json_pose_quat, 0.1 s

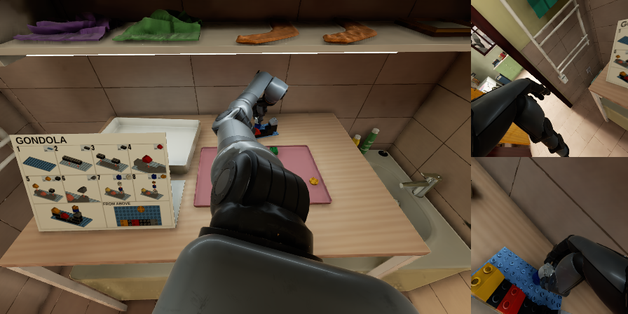R 181 -890 57, 0 0 -100, 54 -84 0, 23, tips 17 26 123, 25 66 124, 6 65 124, -14 42 56. L 552 86 348, 0 0 -100, -100 0 0, 96, tips 17 13 122, 29 -106 123, 6 -107 125, -18 -107 121. Base. Head -75 45. Camera 72 -79 594, 19 -69 -70, -96 -27 0
{"right": {"position": [0.181, -0.890, 0.057], "rotation": [0.001, -0.960, -0.281, -0.002], "gripper": 0.023, "thumb": [0.017, 0.026, 0.123], "index": [0.025, 0.066, 0.124], "middle": [0.006, 0.065, 0.124], "ring": [-0.014, 0.042, 0.056]}, "left": {"position": [0.552, 0.086, 0.348], "rotation": [0.001, 0.707, -0.707, 0.000], "gripper": 0.096, "thumb": [0.017, 0.013, 0.122], "index": [0.029, -0.106, 0.123], "middle": [0.006, -0.107, 0.125], "ring": [-0.018, -0.107, 0.121]}, "base": [0.000, 0.000, 0.000], "head": [-1.302, 0.779]}

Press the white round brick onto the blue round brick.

{"right": {"position": [0.181, -0.889, 0.054], "rotation": [-0.001, -0.960, -0.281, -0.002], "gripper": 0.008, "thumb": [0.019, 0.053, 0.114], "index": [0.024, 0.054, 0.120], "middle": [0.006, 0.051, 0.118], "ring": [-0.013, 0.042, 0.056]}, "left": {"position": [0.552, 0.087, 0.349]}}
